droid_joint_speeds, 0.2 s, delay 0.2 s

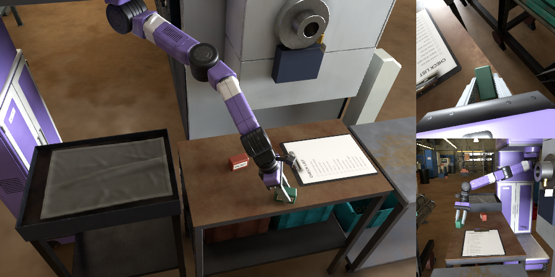R joints 45 82 110 35 107 59 111, 764 -657 34, 46 -19 -87, -39 -92 0, 39. Torso joints 362. Camera 362 -1232 938, 15 69 -70, 98 -21 1

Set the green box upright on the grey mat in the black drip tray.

[-0.01, 0.04, -0.01, 0.05, -0.01, 0.04, 0.00, 0.72, 0.000]
